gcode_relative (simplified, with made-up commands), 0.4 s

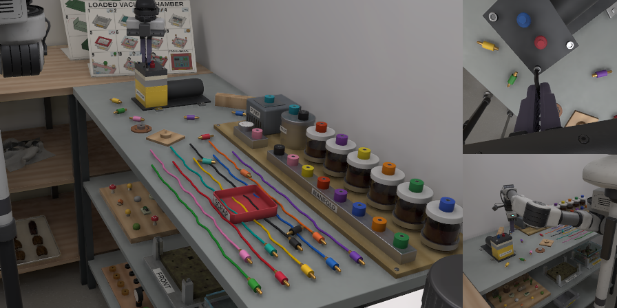R 676 179 171, 0 0 -100, 83 -55 0, 4. Base. Camera -174 -1436 680, 54 73 -41, 82 -58 5

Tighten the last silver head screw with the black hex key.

G91 G1 X0.2 Y0.0 Z-6.8 A0.0 B0.0 C0.0 S0.2
